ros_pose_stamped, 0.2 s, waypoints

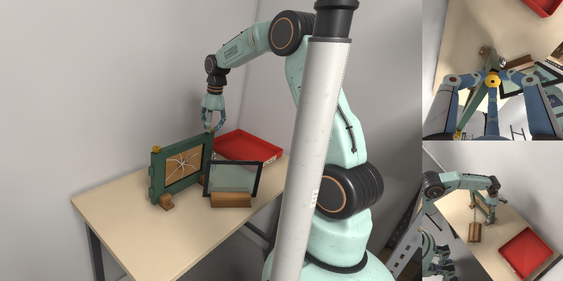R 532 22 1009, 0 0 -100, -96 -27 0, 24, tips 0 -21 145, 18 10 145, -17 10 145. Base. Camera -271 521 1450, 75 -47 -46, -48 -87 11
pose: {position: {x: 0.5321, y: 0.0218, z: 1.0092}, orientation: {x: 0.797, y: -0.604, z: -0.001, w: 0.001}}
gripper: {position: 0.0245}
thumb: {thumb_x: 0.0000, thumb_y: -0.0210, thumb_z: 0.1450}
index: {index_x: 0.0175, index_y: 0.0096, index_z: 0.1450}
middle: {middle_x: -0.0171, middle_y: 0.0098, middle_z: 0.1451}
base: {forward: 0.0000, left: 0.0000, turn_left: 0.000}

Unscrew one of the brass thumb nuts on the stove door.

pose: {position: {x: 0.5322, y: 0.0219, z: 1.0102}, orientation: {x: 0.883, y: -0.470, z: -0.001, w: 0.001}}
gripper: {position: 0.0088}
thumb: {thumb_x: 0.0000, thumb_y: -0.0122, thumb_z: 0.1412}
index: {index_x: 0.0056, index_y: 0.0034, index_z: 0.1396}
middle: {middle_x: -0.0061, middle_y: 0.0037, middle_z: 0.1397}
